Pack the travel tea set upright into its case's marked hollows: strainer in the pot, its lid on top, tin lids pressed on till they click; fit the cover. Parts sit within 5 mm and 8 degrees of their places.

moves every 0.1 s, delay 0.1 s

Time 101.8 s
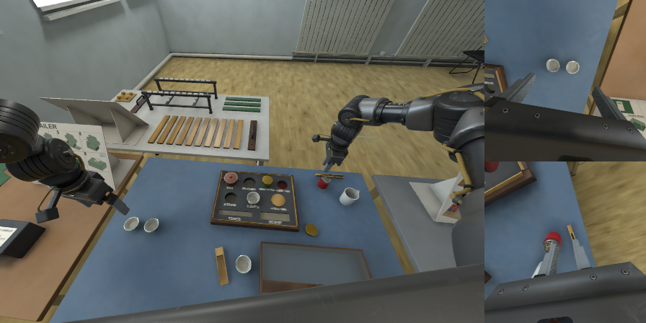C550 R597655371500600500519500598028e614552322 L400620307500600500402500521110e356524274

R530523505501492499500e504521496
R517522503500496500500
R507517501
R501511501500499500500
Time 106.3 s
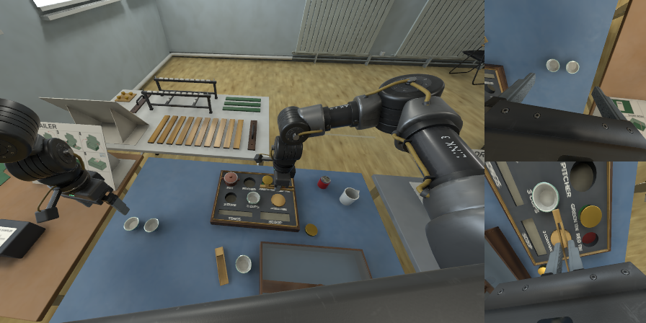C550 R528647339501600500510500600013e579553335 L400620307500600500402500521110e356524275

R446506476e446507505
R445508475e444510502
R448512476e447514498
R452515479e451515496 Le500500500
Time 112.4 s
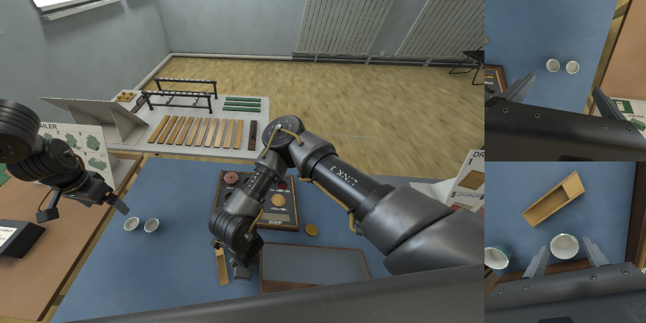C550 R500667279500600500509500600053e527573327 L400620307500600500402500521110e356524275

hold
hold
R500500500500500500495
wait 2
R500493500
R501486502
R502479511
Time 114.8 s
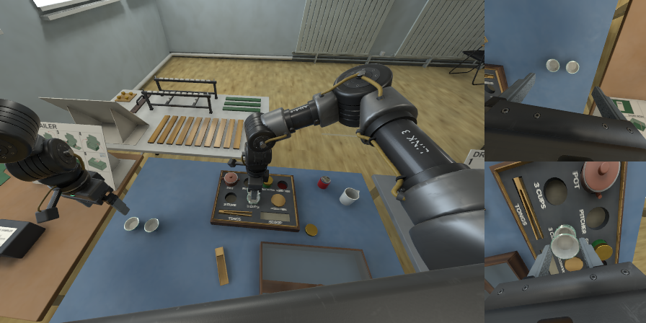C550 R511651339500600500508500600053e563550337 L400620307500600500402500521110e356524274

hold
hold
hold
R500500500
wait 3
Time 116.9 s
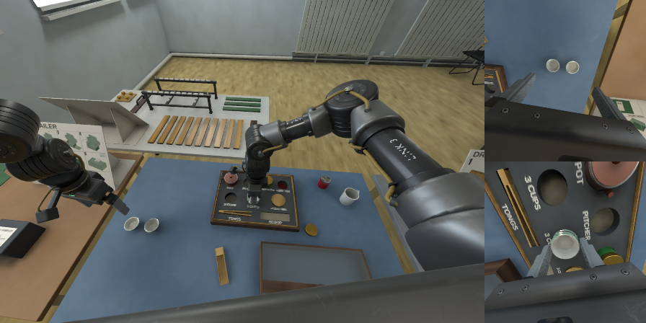C550 R511660338500600499508501600063e562557337 L400620307500600500402500521110e356524275

R500496499
R500489499
R503483498501501500500
R510480495500502500500
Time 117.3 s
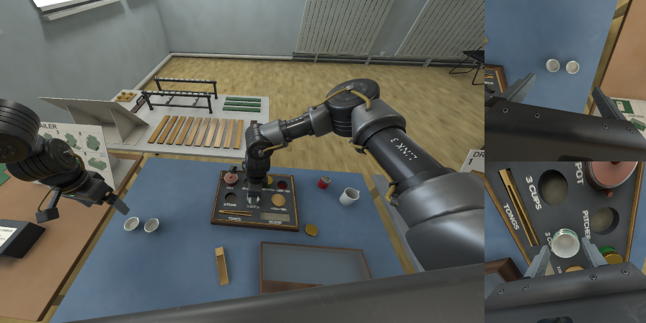C550 R511657338500600499508501600062e563554337 L400620307500600500402500521110e356524274

R522482488500505500500e522484500 Le500501500
R535486481500508500500e534487498
R546493475500511500500e544491496
R551497472500512500500e547499493
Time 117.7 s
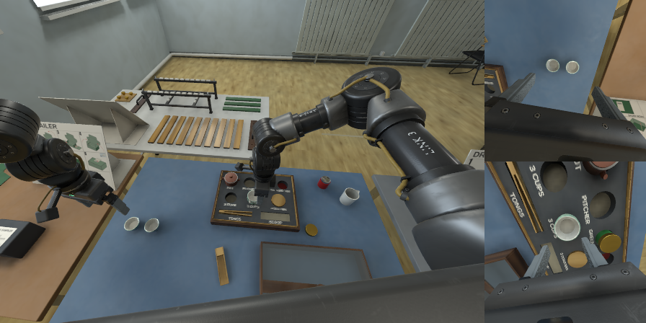C550 R521651333500600500516500599062e575549336 L400621307500600500402500521110e356524275

R552501471499512500500e548503491
R552503471499512500500e549505488
R551506472500511500500e549506485
R552510471500512500500e550509482
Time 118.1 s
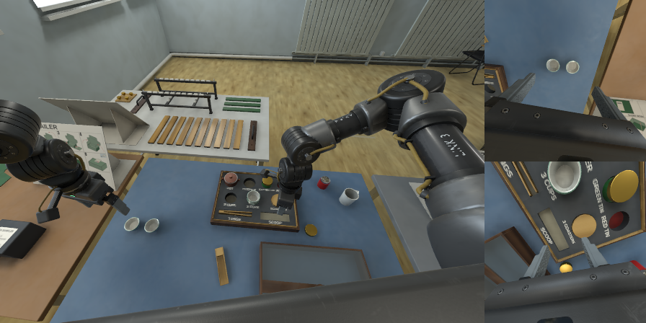C550 R541652322499600500532500595062e595551331 L400621307500600500402500521110e356524275

R550511473500511500500
R547515474499511499500
R539518478499509499500e542525475
R527521485500506500500e533526478
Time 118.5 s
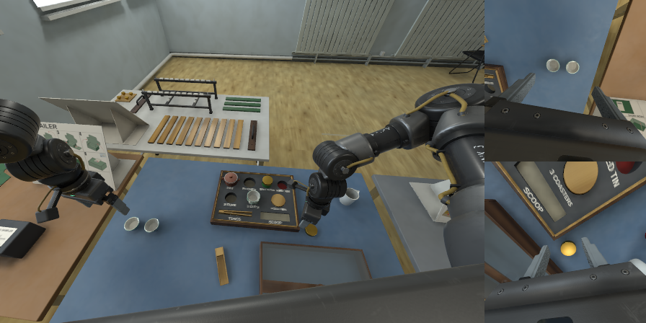C550 R560656311500600500546500589062e613557323 L400620307500600500402500521110e356524275

R516521492500503500500e520524484
R507517497e507515493
R501510499
R500505500
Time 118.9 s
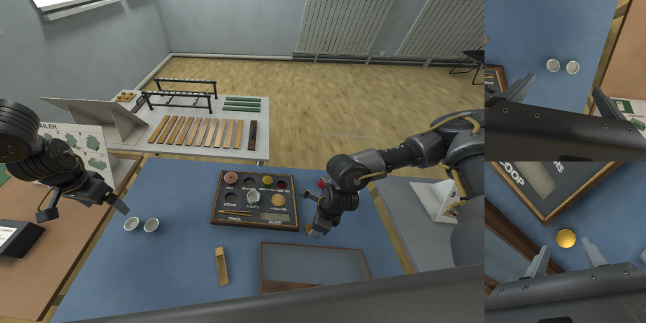C550 R566663308500600499550501587062e618563318 L400620307500600500402500521110e356524274

hold
hold
hold
R500505500
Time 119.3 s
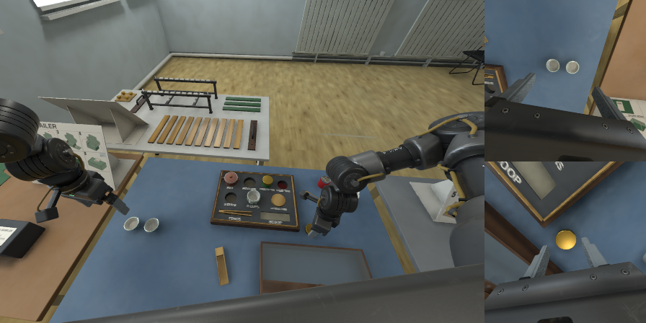C550 R566664308500600500550501587062e618564318 L400620307500600500402500521110e356524274

R500510501
R500515501
R500516501
R500513500
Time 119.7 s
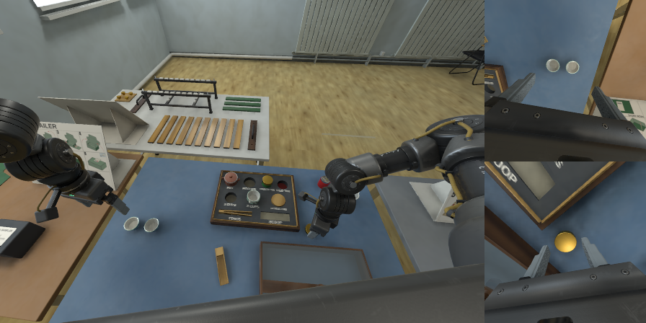C550 R566668308500600499550501587062e618567318 L400620307500600500402500521110e356524274

R500509500
hold
hold
hold
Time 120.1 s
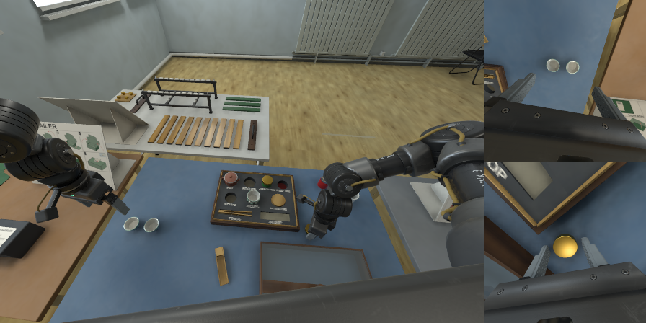C550 R566671308500600500550501587062e618569318 L400620307500600500402500521110e356524274

R500500500500500500473
hold
hold
hold
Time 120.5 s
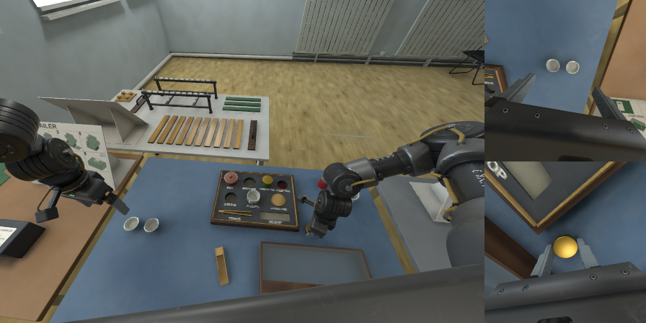C550 R566671309500600500550501587045e618569318 L400620307500600500402500521110e356524274

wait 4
R500494500
R501487501
R505479510
R510475520
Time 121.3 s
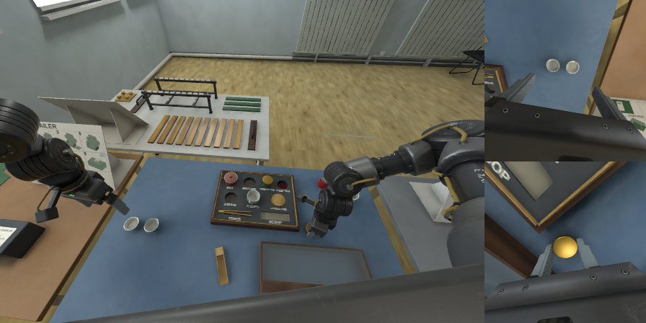C550 R566668309500600500550501587044e619566317 L400620307500600500402500521110e356524274

R517473532500501500500
R521474540
R524477545e513474491
R525479547
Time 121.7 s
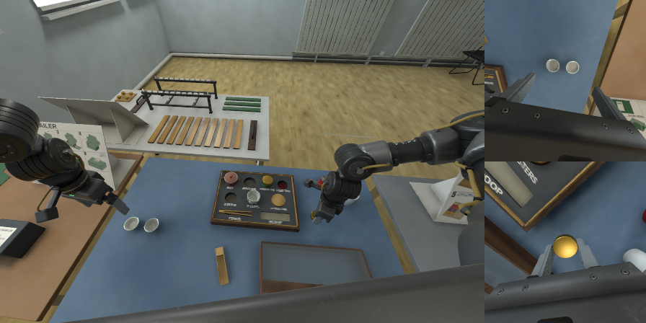C550 R573658322499600500550501586044e625556314 L400620307500600500402500521110e356524274

R525482548
R525483548
R525486549501501499500
R525488548
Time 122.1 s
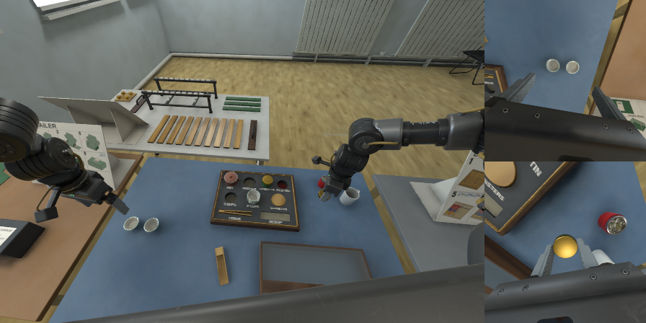C550 R584650343499600500551501586044e627550312 L400620307500600500402500521110e356524274

R523492545
R520498539
R515506528
R510512518
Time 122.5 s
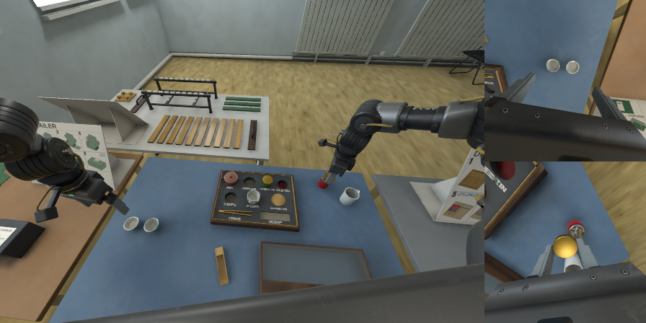C550 R591649357500600500551500586044e623549315 L400620307500600500402500521110e356524274

R505513508
R501511503
R500507500
hold
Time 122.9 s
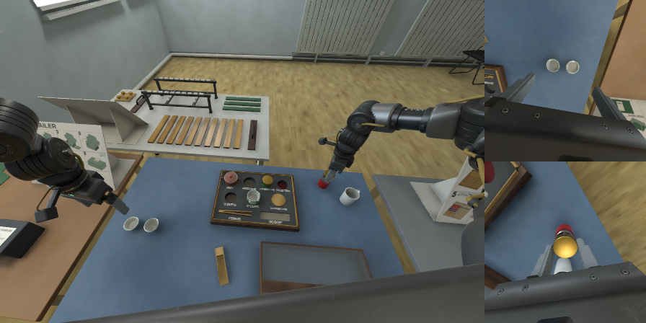C550 R593653361500600500551500586044e621552317 L400620307500600500402500521110e356524274

hold
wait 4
R499505500
R499509500e496502504
R499514499
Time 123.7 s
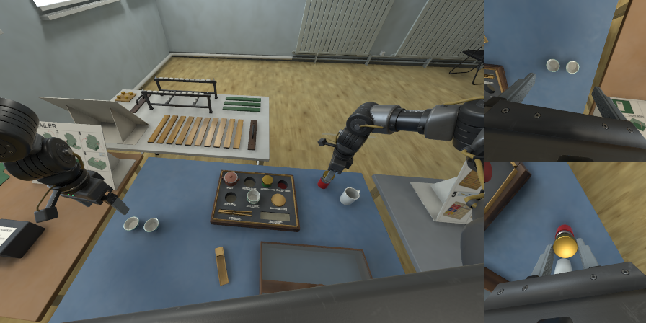C550 R593655361500600500551500586044e621553317 L400620307500600500402500521110e356523274

R500514499
R500512499
R500507500
R500506500
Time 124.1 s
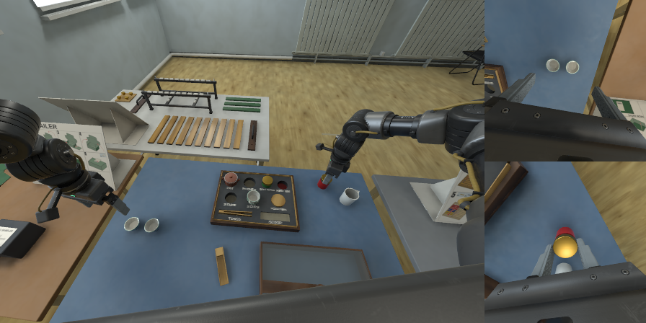C550 R593660360500600500551500586044e620556318 L400620307500600500402500521110e356524274

R500505500
R500506500
R500508500
R500510500
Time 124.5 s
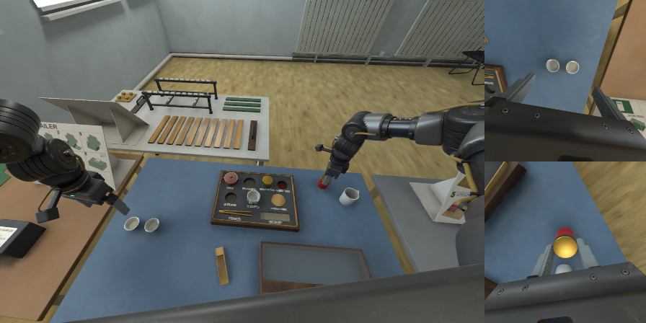C549 R593661361500600501551499586044e620557319 L400620307500600501402500521110e356524275

R500512500
R500512500
R500511500
R501510500
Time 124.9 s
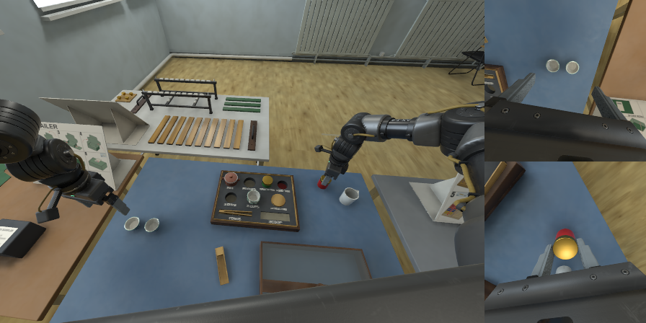C549 R593663361500600501551499586045e619557319 L400621307500600501402500521110e356524275

R501511499
R501512499
hold
R501513499
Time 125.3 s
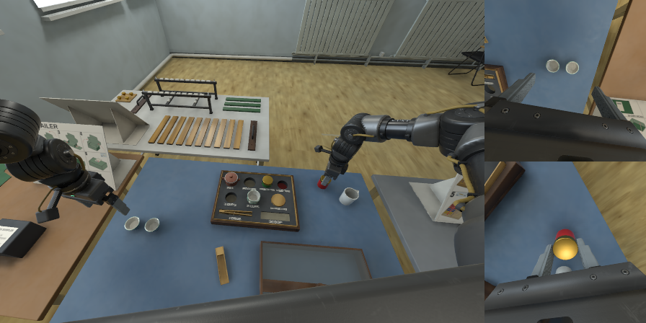C549 R593663361500600501551499586045e619558319 L400621307500600501402500521110e356524275

hold
R501510499
hold
hold
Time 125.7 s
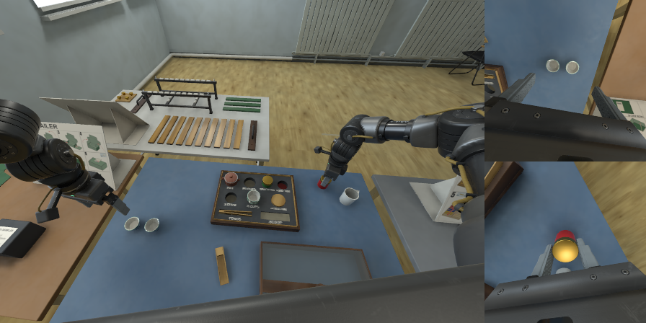C549 R593664361500600501551499586044e619559319 L400620307500600501402500521110e356524275

hold
R501501499
R500494499
R495485499
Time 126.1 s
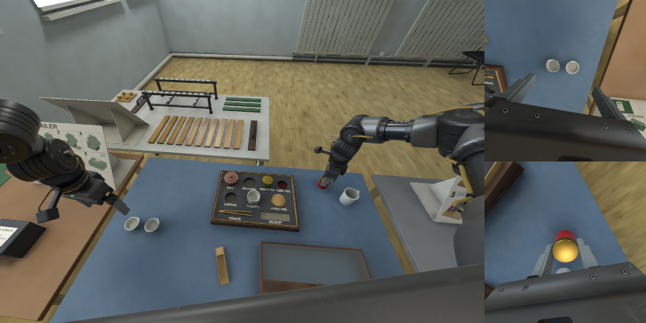C550 R593664360500600500551500586044e619558318 L400620307500600500402500521110e356524274

R485476499
R469474497500501500500
R456475496499501500500
R447479496499501500500
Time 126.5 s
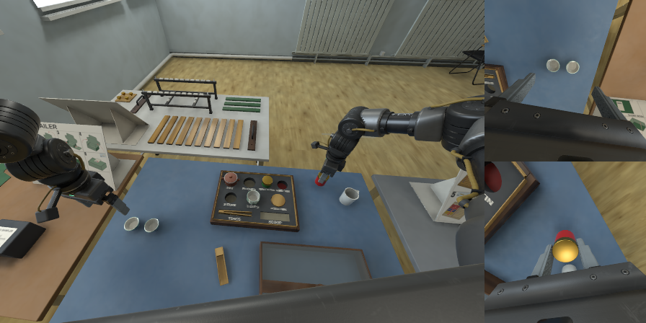C550 R582655360500600500552500586044e617553321 L400620307500600500402500521110e356524275

R444482496499501500500
R442486495e467492520
R443489495500501500500e464495519
R446493496500502500500e463496518
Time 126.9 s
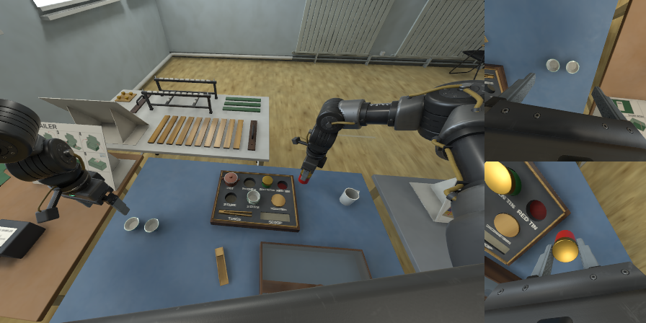C550 R560649358500600500553500585044e604550327 L400620307500600500402500521110e356524275

R452498496e466503515
R465505497e473506511
R477511498e481509507
R489513499500500501500e490510504
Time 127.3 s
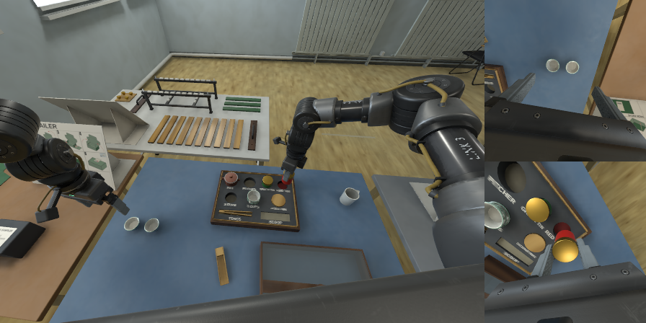C550 R545649357501600500554500584044e593552332 L400620307500600500402500521110e356524274

R496512499e496510502
R500507500e499505501
Re499502501
hold
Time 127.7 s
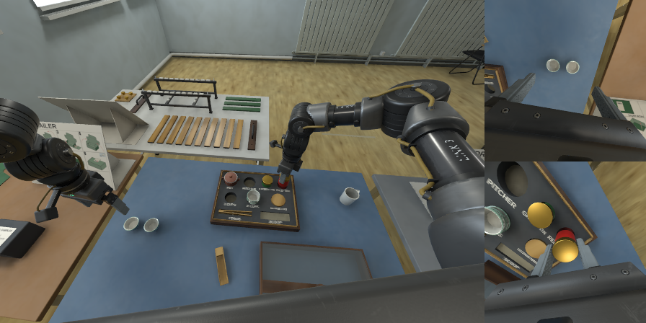C550 R544653357500600499554501584044e591554332 L400620307500600500402500521110e356524274

hold
hold
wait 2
R501503500
R501507500
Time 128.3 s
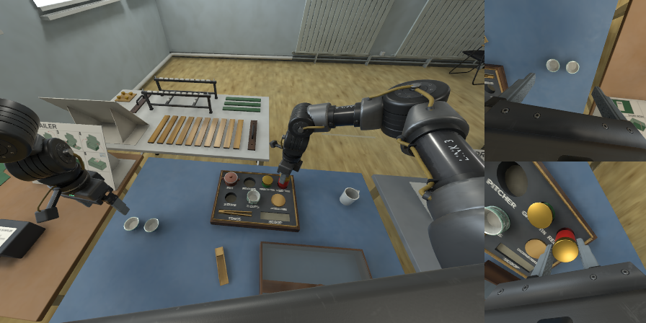C550 R544653357500600499554501584044e592554332 L400620307500600500402500521110e356524274

R501513499
R500516499
R500515500
R500512500
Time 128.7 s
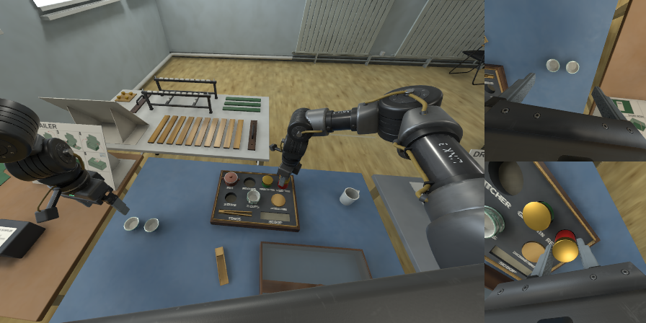C550 R544659356500600499554501584044e591558332 L400620307500600500402500521110e356524274

R500509500
R500506500
hold
hold
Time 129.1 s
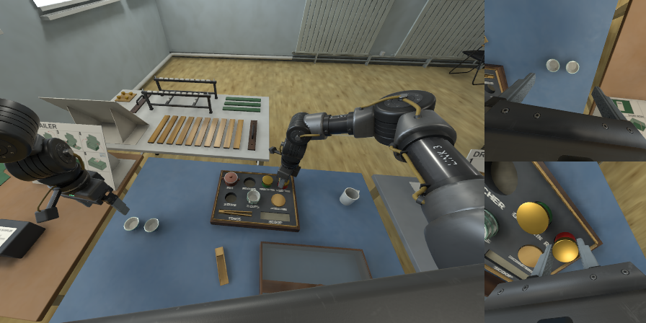C550 R544662357500600499554501584044e590560332 L400620307500600500402500521110e356524274

hold
R500500500500500500510
hold
hold
hold
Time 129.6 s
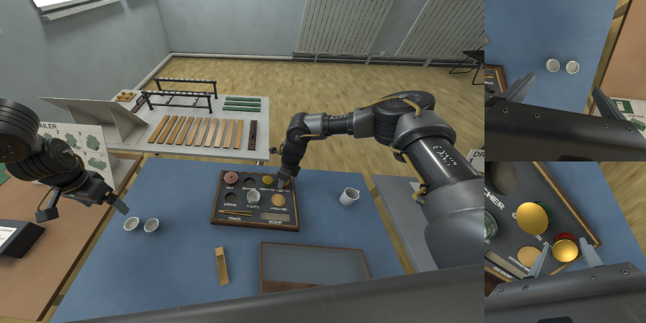C550 R544662357500600500554501584054e590560332 L400620307500600500402500521110e356524274

R500498499
R500492499
R500484500
R502478500500502500500
R506475499500506500517
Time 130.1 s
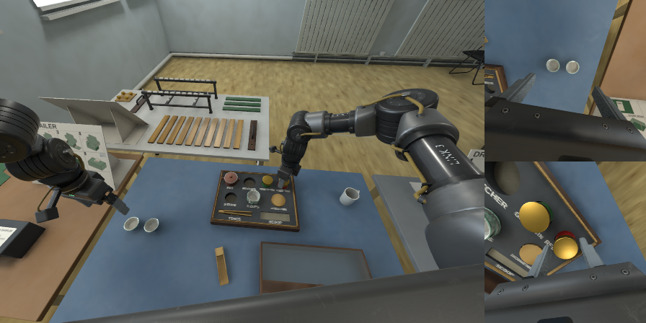C550 R544658357500600500554501584054e591557332 L400620307500600500402500521110e356524274

R516477496500515500500
R526479494500525500500
R536483491499534500500
R541485490499539500500
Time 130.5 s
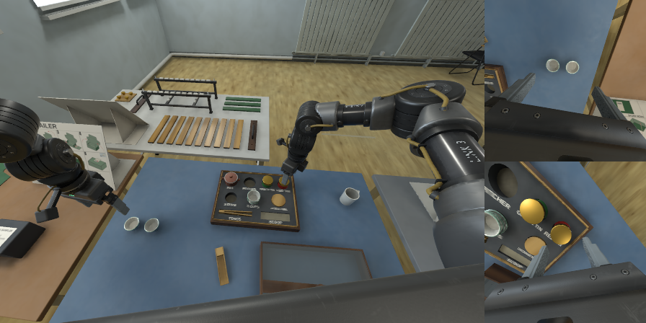C550 R554648354500600500577501564071e602552329 L400620307500600500402500521110e356524274

R544489490500542500500e540494479
R544491490500542500500
R544493490500542500500
R543494489500542500500
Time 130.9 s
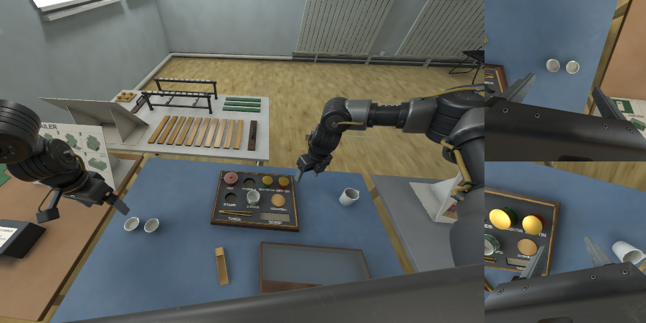C550 R568645351499600500598501519071e617552320 L400621307500600500402500521110e356524275

R544495489500542500500
R543496490500542500500
R544498490499541500500
R544500489499542500500
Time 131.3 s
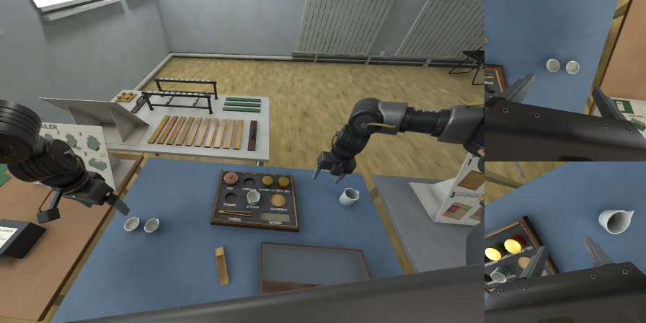C550 R585643347499600501593501462071e630553309 L400621307500600500402500521110e356524275

R544501489500542500500
R543503490500541499500e522500473 Le500500499
R540505491500538499500
R535508492500534500500
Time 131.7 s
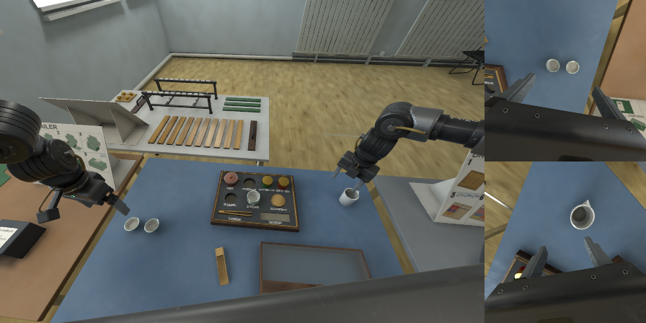C550 R604644343500600501553501415071e639553298 L400620307500600500402500521110e356524275

R527512493500526500500
R519516495500518500500
R509516498500509500500
R503514499
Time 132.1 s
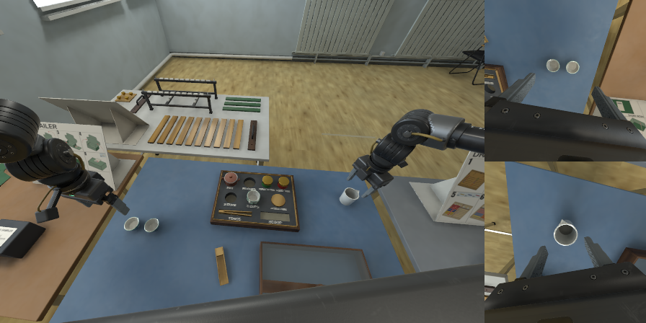C550 R612649340499600501529501404071e643555294 L400620307500600500402500521110e356524275

R500508500
R500503500
hold
hold
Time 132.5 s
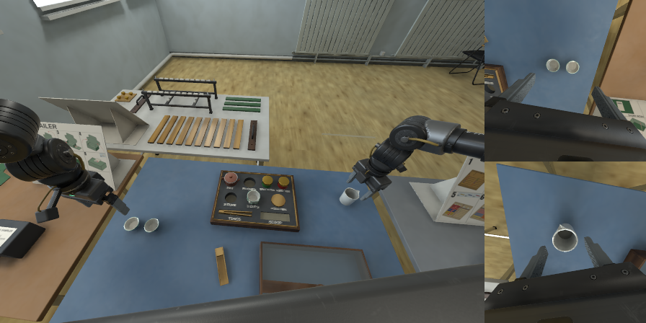C550 R613651340499600501528501404071e642556294 L400620307500600500402500521110e356524275

R499504500500499500500
R499509500500498500500
R499514501500497500500
R499517501500497500500
R499517500
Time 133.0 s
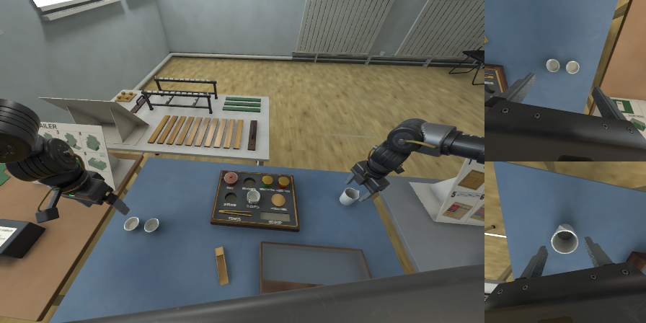C550 R612655341499600501531501405071e642558295 L400620307500600500402500521110e356524275

R499515500500499500500
R500510500
R500507500
hold
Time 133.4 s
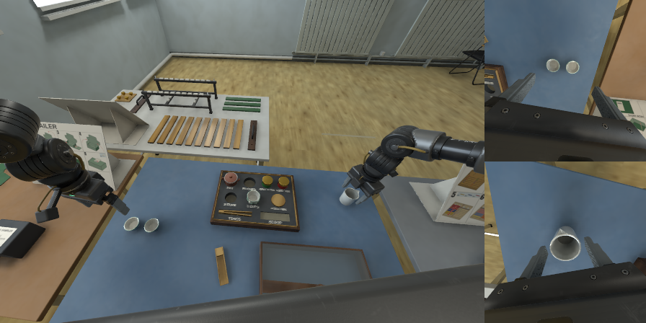C550 R612661341499600500532501405071e641561296 L400620307500600500402500521110e356524274

hold
hold
R500500500500500500479
hold
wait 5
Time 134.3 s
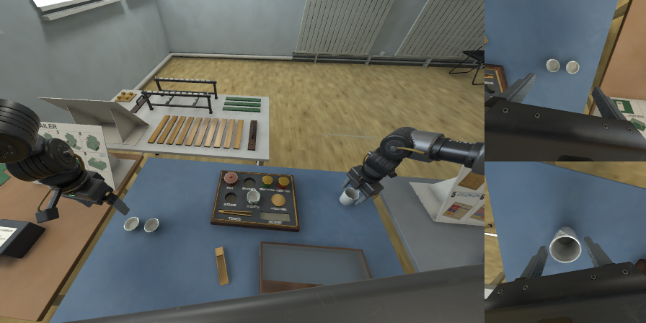C550 R612661341499600501532501405066e640561296 L400620307500600500402500521110e356524275

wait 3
R500500500500500500494
hold
hold
R499493500
R497485500
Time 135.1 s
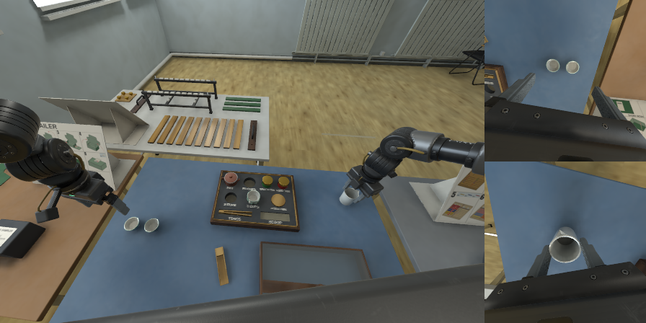C550 R612660341499600501532501405055e640561296 L400620307500600500402500521110e356524274

R486477502500501500500e497488506
R472473505500503500500
R456473508500505499500
R447477510500506499500
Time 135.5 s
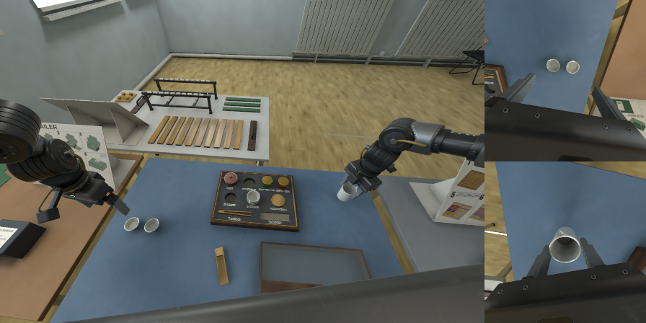C550 R603652343500600501528501404055e638557300 L400621307500600500402500521110e356524275

R441482511499507500500e469493536
R441485511499507500500e464488538
R441487510500507500500e461486537
R440488510500506500500e458486535 Le500501500
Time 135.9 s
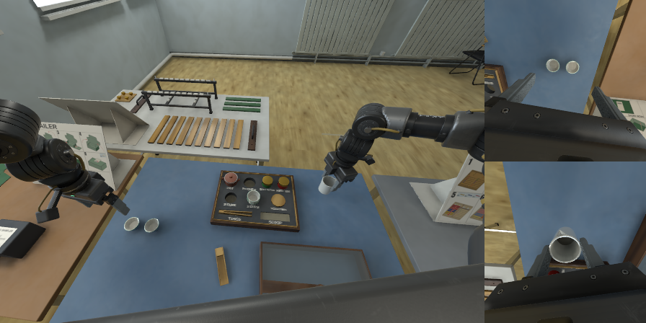C550 R580645347501600500519500402055e625552314 L400620307500600500402500521110e356524274

R439490510500506501500e453486533
R440492511500507501500e452490530
R440492511500507500500
R440494510500507500500e446493526
